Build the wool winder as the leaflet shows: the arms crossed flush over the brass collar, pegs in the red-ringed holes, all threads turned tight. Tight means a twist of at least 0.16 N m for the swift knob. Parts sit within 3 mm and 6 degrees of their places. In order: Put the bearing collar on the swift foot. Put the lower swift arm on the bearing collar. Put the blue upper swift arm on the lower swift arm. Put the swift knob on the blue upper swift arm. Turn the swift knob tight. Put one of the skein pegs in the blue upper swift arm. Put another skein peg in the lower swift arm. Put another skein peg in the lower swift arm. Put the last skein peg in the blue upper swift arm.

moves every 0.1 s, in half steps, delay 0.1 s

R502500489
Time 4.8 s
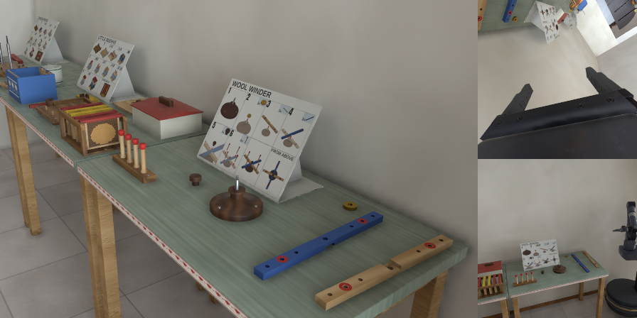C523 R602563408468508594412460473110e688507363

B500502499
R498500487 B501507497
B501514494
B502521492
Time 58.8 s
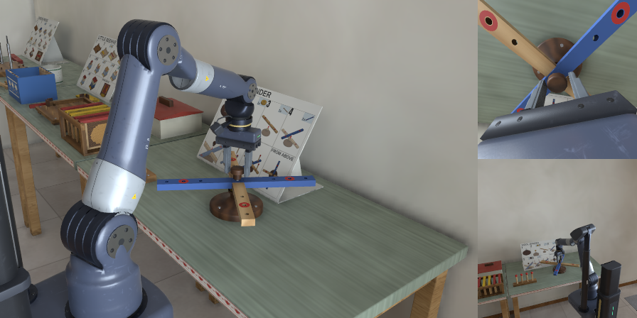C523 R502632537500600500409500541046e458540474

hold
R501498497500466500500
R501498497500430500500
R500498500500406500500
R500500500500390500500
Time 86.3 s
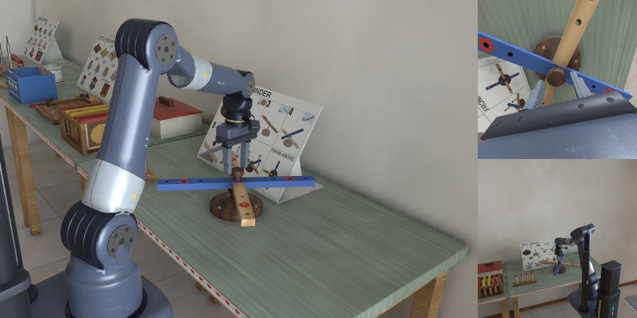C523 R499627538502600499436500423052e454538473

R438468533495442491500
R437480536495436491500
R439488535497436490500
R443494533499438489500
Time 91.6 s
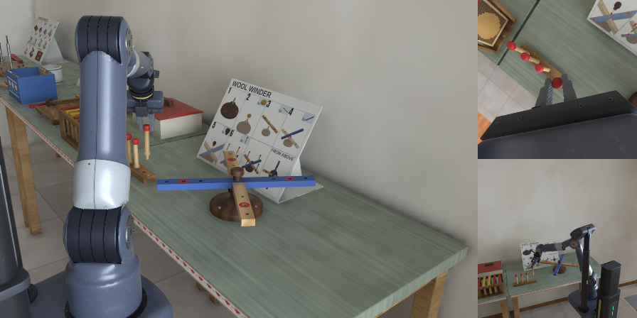C523 R439615581500591542600500499020e437537475

R626468451499528498500
R630478449499530498500
R630484449499534498500
R630490449500536500500
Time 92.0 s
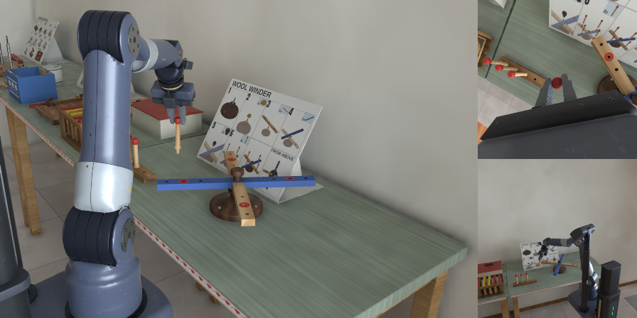C523 R466608571509591541598500478020e442535467

R630494449500536500500
R632496448499536498500
R632498448499536498500
R628502450499534498500
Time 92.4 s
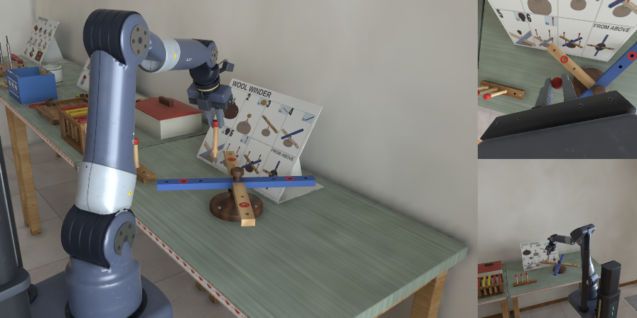C523 R491607561518591537590501455020e446534465

R632504448499532498500
R628506450500528500500
R622508451500526500500
R605510458499520498500
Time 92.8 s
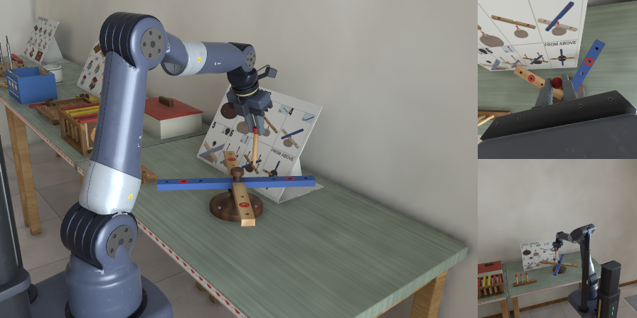C523 R522608549526591531575501434020e456537467

R584510466501512497500
R556510477
R532508487
R513506495
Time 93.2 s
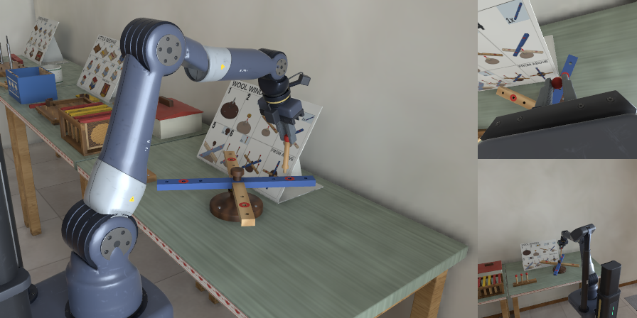C523 R537610543530591529570500428020e461538468

hold
R501500497
hold
hold
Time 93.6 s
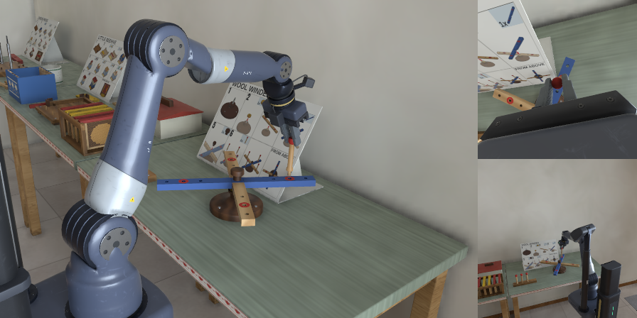C523 R539611542530591529570500429020e462539468

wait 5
R501504495
R502512492
R501518493
R500520496
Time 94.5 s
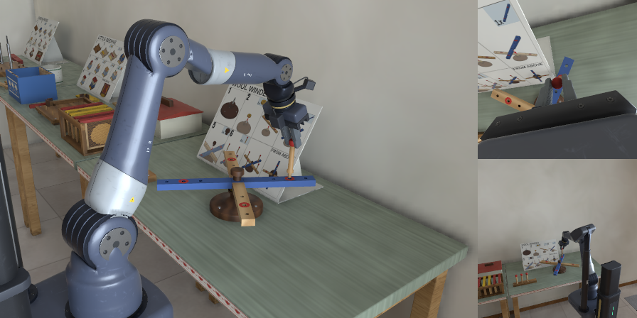C523 R539612541530591529570500429020e462539468

R499518498
R499514498
R500508500
hold
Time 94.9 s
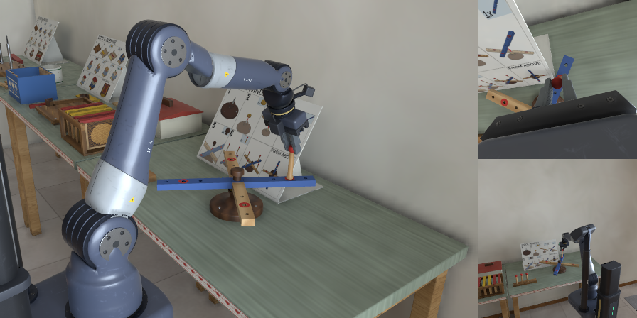C523 R539616541530591529570500429020e463539468

hold
hold
R499498498500500500518
hold
hold
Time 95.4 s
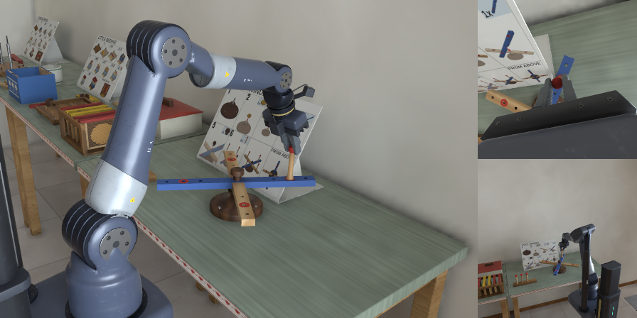C523 R539616541530591529570500429030e463539469

hold
hold
hold
R495488496
R491472496
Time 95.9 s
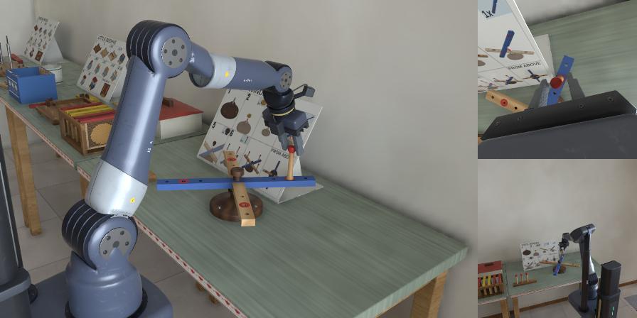C523 R539616541530591529570500429038e463539468

R470450501500498500500
R447440507500492500500
R416446522500486500500
R392462536500480500500
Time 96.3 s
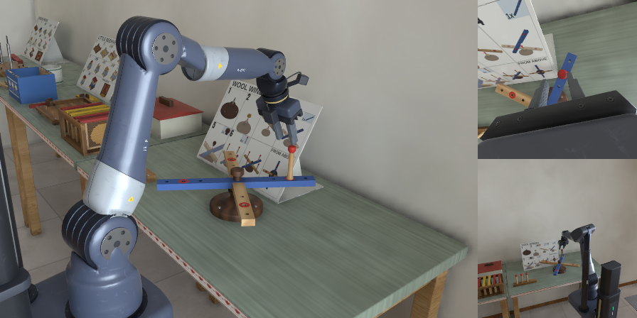C523 R531606542529591531573500431038e456536464

R378482544500476500500
R375496548500472500503
R379510550501470502500
R377516554501470502500
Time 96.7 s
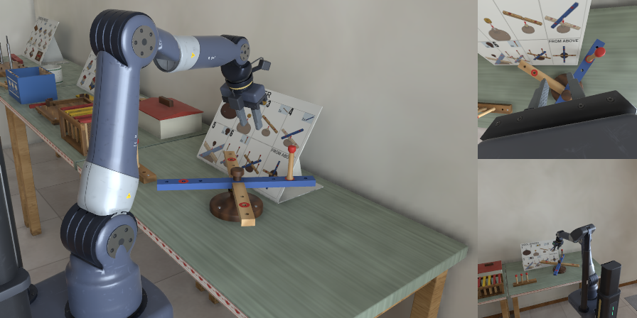C523 R504603552523591535584499446041e447534462

R377522554501468502500
R377526554500468500500
R381528554500468500500
R381532554501468502500
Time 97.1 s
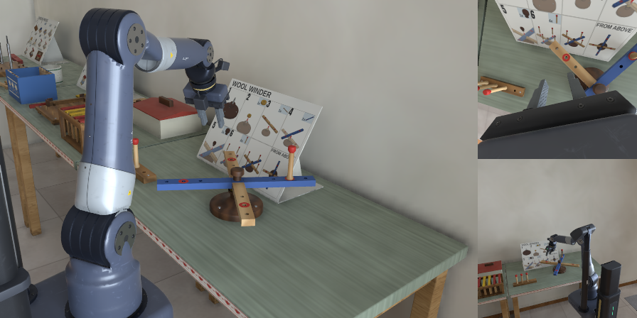C523 R478608565515591539594499467041e443534465

R383534553501468502500
R381536554501470502500
R385536552501472502500
R383538553501472502500
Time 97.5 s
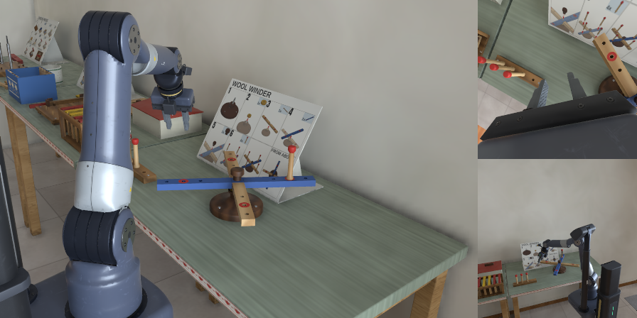C523 R452615577505591542599499490041e439537474

R390538553501476502500
R400538547501482502500
R421534538501488502500
R442526528
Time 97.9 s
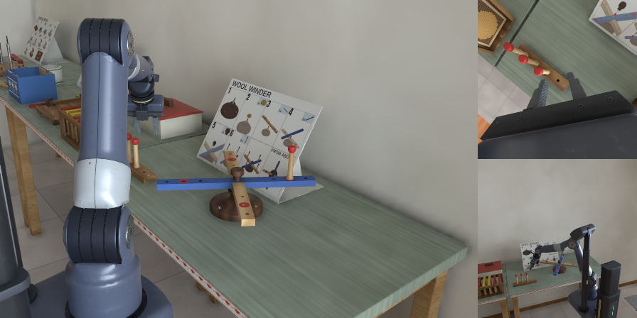C523 R431623587499591542600499505041e435541483

R468518516
R484512509
R495504503
hold
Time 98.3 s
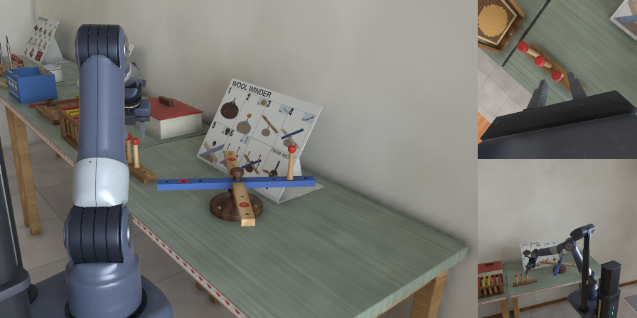C523 R422627591497591542600500507041e431544489

hold
hold
R501504502
R503512505
R502518508
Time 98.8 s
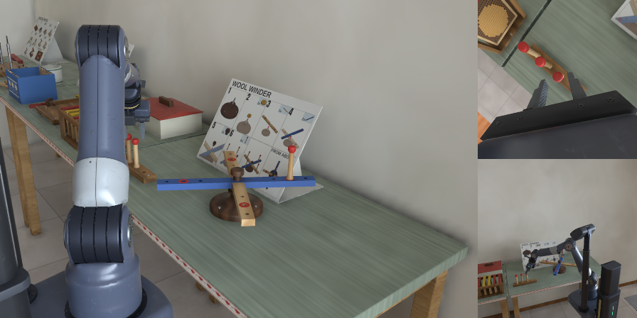C523 R422628592497591542600500507041e431544489

R503522510500500500495
R501520506
R502516503
R500506500
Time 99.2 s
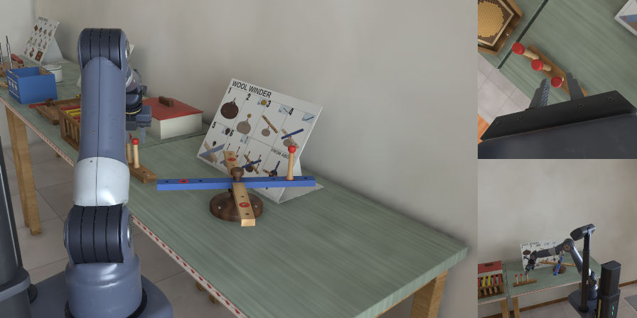C523 R422633594497591542600500507036e431546493

hold
hold
hold
R501498497500500500473
hold
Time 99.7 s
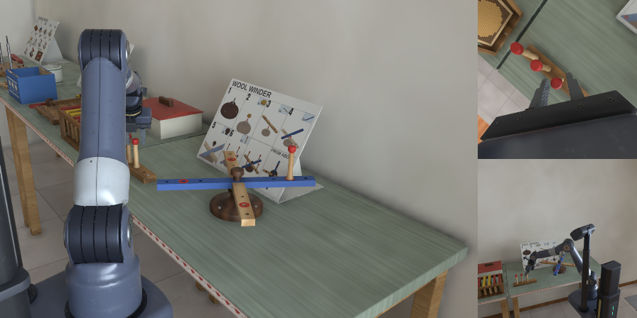C523 R422634594497591542600500507036e431547493

hold
hold
hold
hold
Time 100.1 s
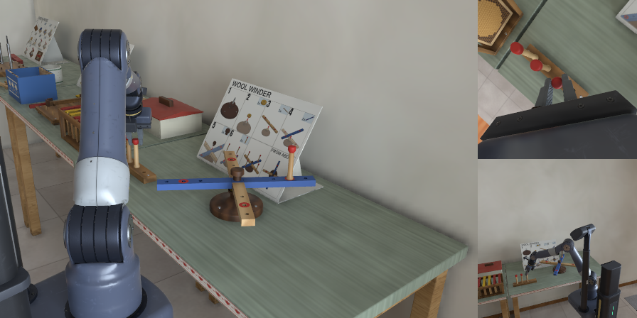C523 R422634594497591542600500507020e431546493

R502492499
R502480499
R501466497
R499456498
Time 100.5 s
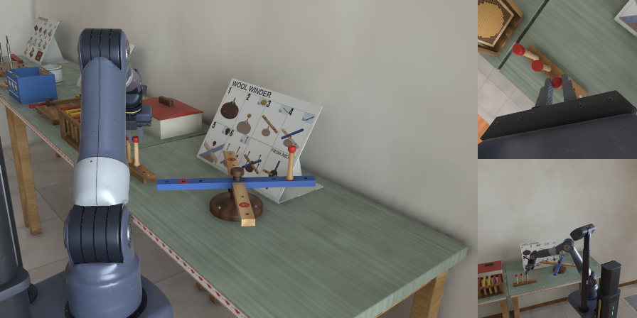C523 R423630594497591542600500507020e431546492

R505446493
R515436482
R536432461500506500500
R562438435500516500500
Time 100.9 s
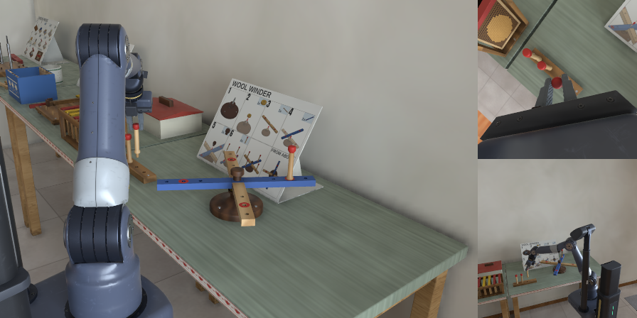C523 R426617590498591542600500505020e433541485

R581452415500524500500
R587466407500526500500
R591476402499530498500
R590484400499534498500
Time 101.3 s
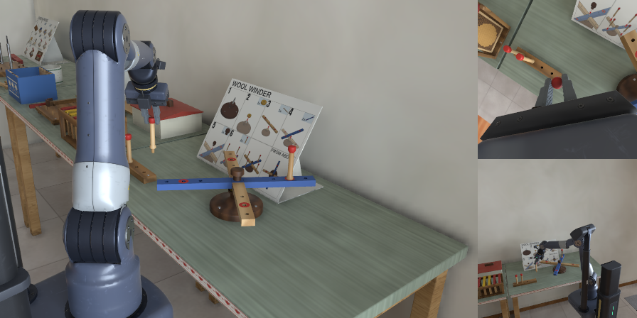C523 R444609571506590542599500486020e437534465

R592488399498536501500
R593492401498536501500
R593494401499538498500
R594496398499538498500
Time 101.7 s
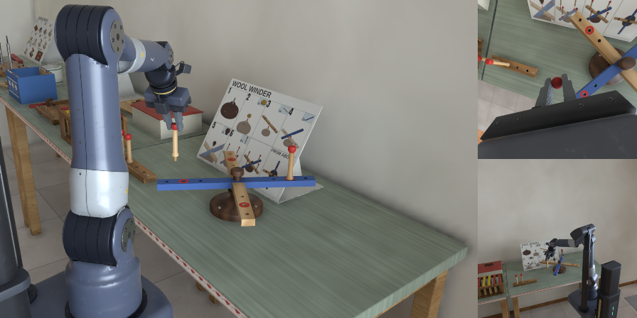C523 R464607549517590539592501460020e437531447

R594500398497536499500
R593502401497536499500
R593502401499534498500
R594504398499532498500
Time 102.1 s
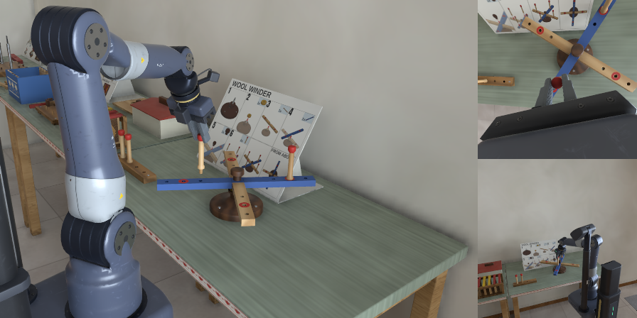C523 R484607527526591533578501437020e433532436

R592506399500530500500
R588508404500526500500
R575510418499520498500
R558510437
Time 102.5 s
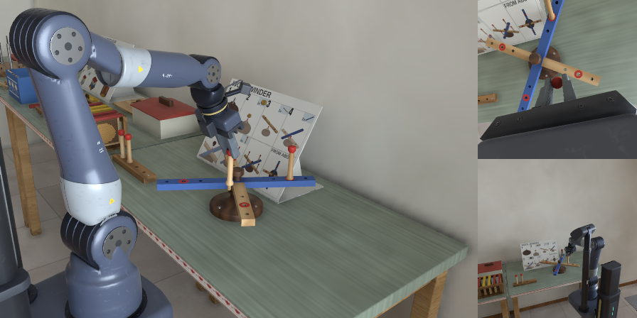C523 R500609509531591529566501425020e428532433

R540510457497504499500
R523510475
R512508489
hold
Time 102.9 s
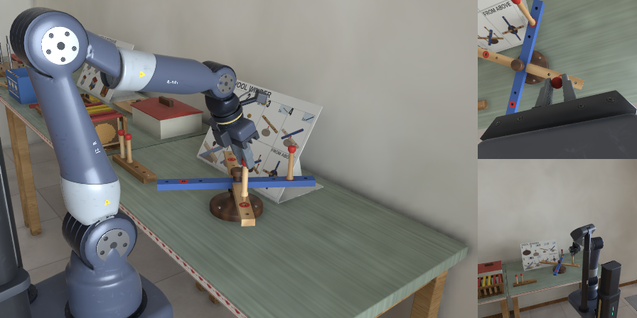C523 R507611501532591527564500423020e427532435

hold
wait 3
R503500501
hold
hold
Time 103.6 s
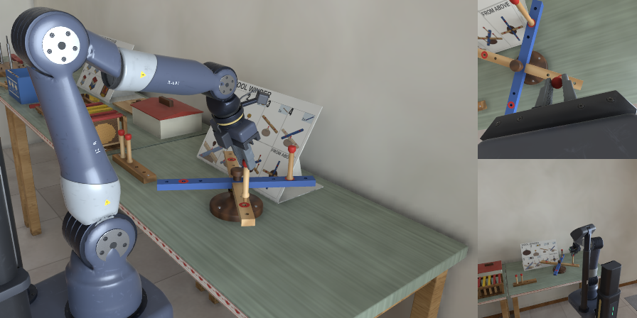C523 R508611501532591527564500423020e427532435

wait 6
R498506501
R497514499
R497520499
R499522498
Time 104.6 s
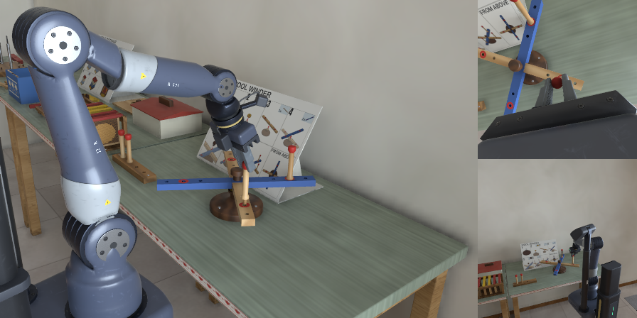C523 R507613501532591527564500423020e427532435

R500520500
R500516500
R500510500
hold
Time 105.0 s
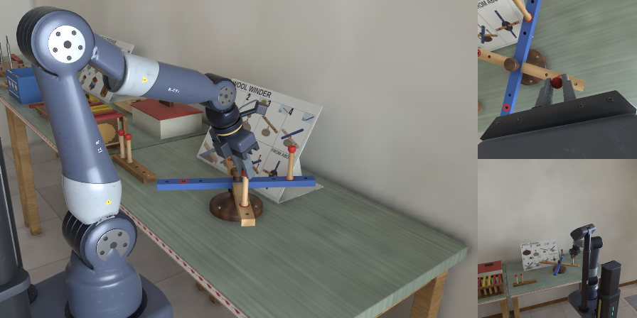C523 R507617501532591527564500423020e428532436

hold
R502498499500500500518
hold
R500500500
hold
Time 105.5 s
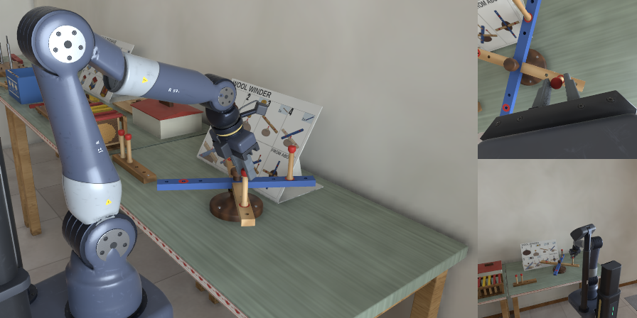C523 R507617501532591527564500423032e428532436

hold
hold
R498486497
R494470497
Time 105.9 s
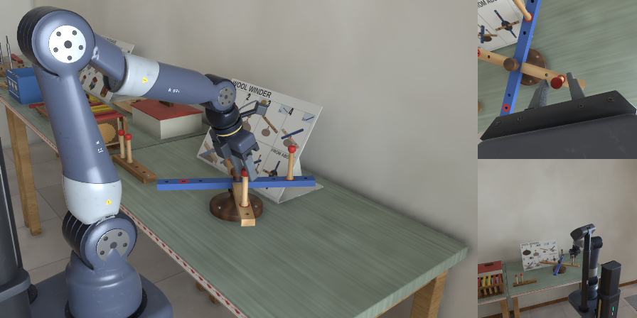C523 R507616501532591527564500423038e428532436

R480446502500498500500
R466428513500492500500
R443422537500486500500
R422434561500480500500
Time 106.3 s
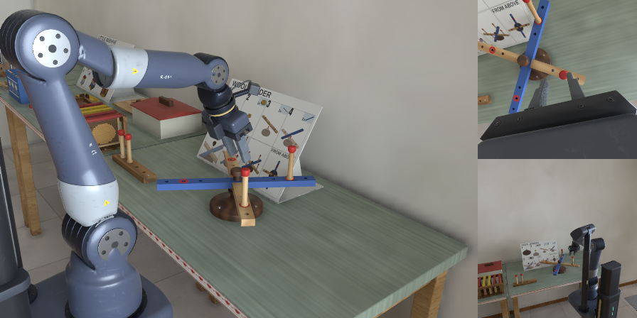C523 R499603504531591528568500426038e423533430

R410456581500476500500
R407482592501474502500
R409502598501470502500
R408512601501468502504
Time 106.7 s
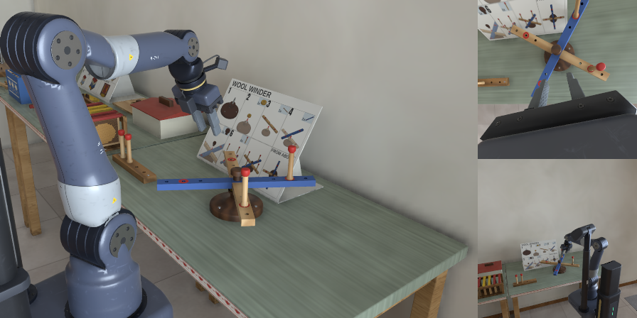C523 R482597521526591533579499439038e427533427

R409522603501468502500
R411528602501468502500
R411532602503466501500
R412536601503464501500
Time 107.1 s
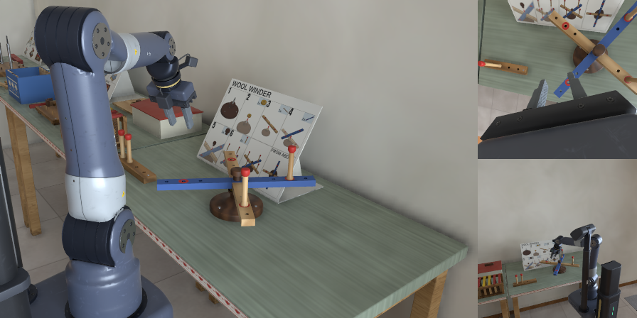C523 R460602546517591539592499462042e436531442

R415538601501466502500
R415542601501466502500
R415544601501466502500
R417544598503470501500
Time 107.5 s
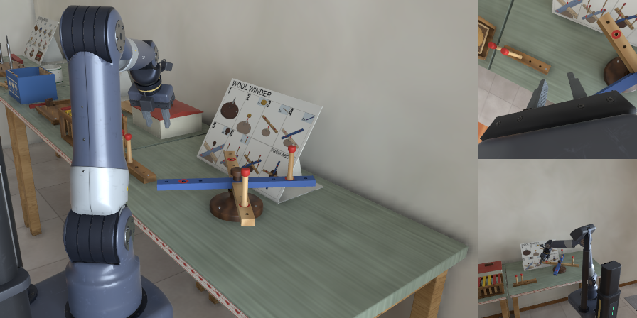C523 R442610568506591541599499486042e437533463

R419546597503472501500
R421548596501472502500
R423550595501476502500
R428548587503480501500
